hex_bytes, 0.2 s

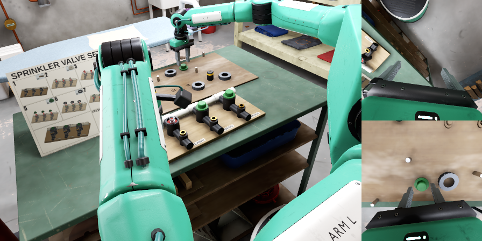R -36 576 1240, -1 100 1, -78 0 -62, 48. L -104 389 401, 0 100 0, -37 0 -93, 110. Base. Camera 629, -5 61 79, 100 8 0

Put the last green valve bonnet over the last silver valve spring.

7F980889E80080080090D800800800800800800000800800800
